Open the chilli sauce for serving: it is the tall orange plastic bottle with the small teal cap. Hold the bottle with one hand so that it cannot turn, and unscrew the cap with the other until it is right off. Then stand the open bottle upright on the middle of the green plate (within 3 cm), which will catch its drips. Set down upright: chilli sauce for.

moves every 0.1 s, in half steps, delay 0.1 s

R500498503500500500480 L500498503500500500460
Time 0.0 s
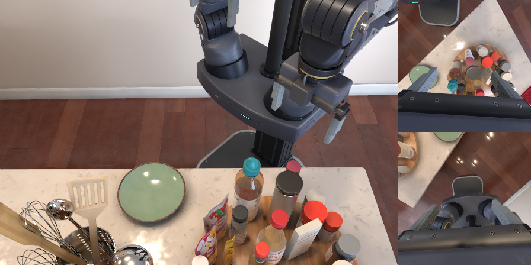C551 R505614428500600500430500571110e502588499 L547630358500600500570500429110e596592416

R498504499497496503500 L499498502500506500460
R497514495493492505500 L494498501500516500460
R491530482487480510500 L488500498500538500500
R487546469479468516500 L479502494498560499500
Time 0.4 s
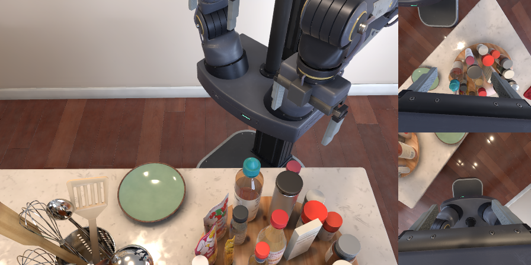C551 R505616427498600497427500568104e502588500 L546630358500600500564500423103e595592415

R482564455470458522500 L472504490498580499466
R478576444460450524500 L466508488500596500500
R478580438454446522500 L464512487500604500500
R482580436452444518500 L463514485499606502500
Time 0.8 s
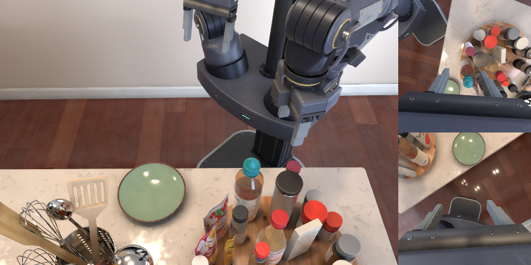C551 R501630416487595472409500542090e499588508 L540632355501600500509500400062e591593412

R486578437452444512500 L463514485499604502500
R488578439452446508500 L464514487500604500500
R490570446455450502500 L469514488500596500500
R492558455460456499500 L473512489500582500500
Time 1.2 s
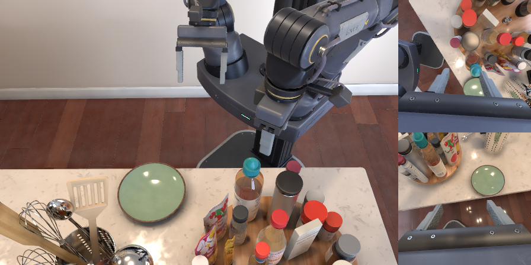C551 R498647403498580440400500504090e494588515 L532635352500600500439500421062e586594406

R495550462464462497500 L476510491499572502500
R495546465468466495500 L479508494499564502500
R494540469474472494500e442518466 L484508495500556500500
R493536474477474494500e428526465 L487506494500552500500
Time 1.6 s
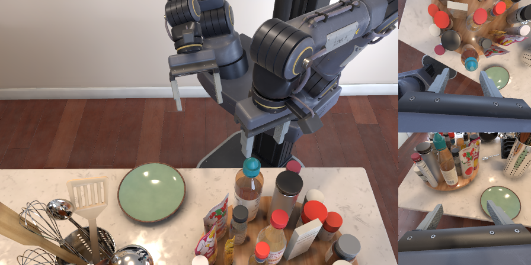C551 R497658394518563425403501477090e486590512 L527637349500600500408500460062e583596403

R496536476477474494500e408538464 L488506496500552500500
R496540473475470493500e382560461 L488506498499554502500
R497546469472466487500e356596456 L490510500500564500500
R495542471470466486500 L493510499500564500500
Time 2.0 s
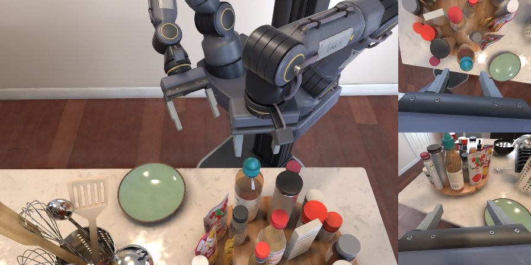C551 R496666388537549421409500458090e468598504 L525639348500600500400500498062e581597400

R494528479476474488500 L496506499500550500500
R499514489485484493500 L500502503499530502500
R503506497 L505500504500514500500
hold
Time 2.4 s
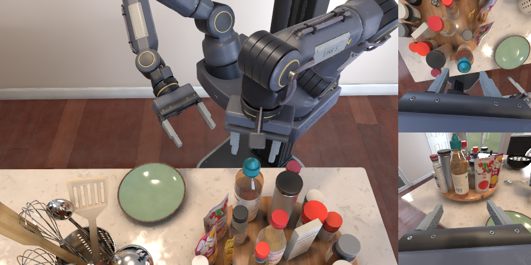C551 R495672384553534422417500444090e447616498 L524641348500600500404500529062e581598399

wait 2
L500498503
hold
R502498504 L502496504
L503496505
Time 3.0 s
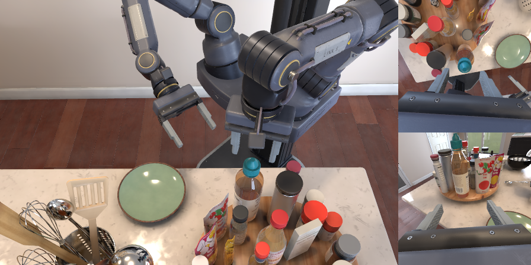C551 R495672384553534422417500444090e446617498 L524641348500600501404500530062e581598399

hold
hold
hold
L499510502
L499522502
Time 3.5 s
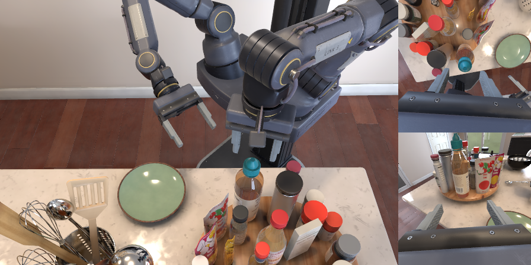C551 R495672384553534422417500444090e446617498 L524640348500600501404500530062e582598399

L498540499
L500550500499500502460
L500546500499500502460
L502532501500500500460
